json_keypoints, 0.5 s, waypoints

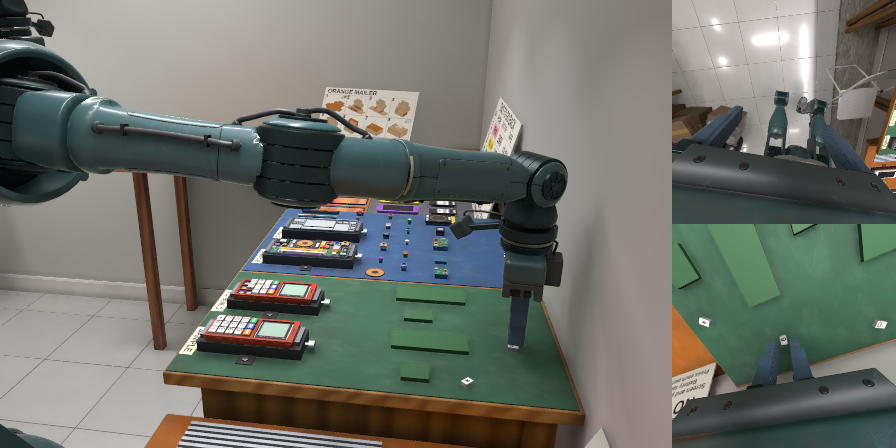R 359 -721 30, 0 -1 -100, 98 18 -1, 18. L 313 162 269, 0 0 -100, 0 -100 0, 110. Base. Camera -349 -828 428, 83 44 -34, 47 -88 0
{"right": {"points": [359.6, -720.3, 149.7, 340.5, -724.8, 29.8, 377.7, -717.9, 29.6]}, "left": {"points": [313.4, 162.0, 389.3, 313.5, 96.9, 269.3, 313.2, 226.9, 269.2]}, "base": [0.0, 0.0, 0.000]}

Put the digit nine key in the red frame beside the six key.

{"right": {"points": [359.7, -716.9, 137.2, 340.6, -721.2, 17.3, 377.9, -714.6, 17.1]}, "left": {"points": [313.4, 162.0, 389.2, 313.4, 96.9, 269.3, 313.2, 226.9, 269.1]}}
